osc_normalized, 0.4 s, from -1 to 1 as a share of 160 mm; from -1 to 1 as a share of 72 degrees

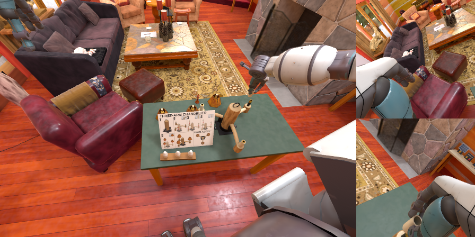R 548 -750 886, 0 2 -100, 13 -99 -2, 15, tips 21 40 153, 34 74 154, 9 75 154. L 687 166 1335, 0 0 -100, -100 0 0, 119, tips 22 14 152, 30 -130 154, 6 -130 154. Base. Camera 128 -30 1512, 54 -25 -81, -42 -91 0

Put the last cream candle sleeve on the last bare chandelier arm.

[-0.097, -0.037, -0.019, 0.006, 0.001, -0.082, 0.99, 0.005, -0.012, 0.003, 0.001, 0.009, 0.005, 0.000, 0.000, 0.000, 0.000, 0.000, 0.000, 0.000, 0.000, 0.000, -1.00, 0.000, 0.000, 0.000, 0.000, 0.000, 0.000, 0.000, 0.000, 0.000, 0.000, 0.000, 0.000]
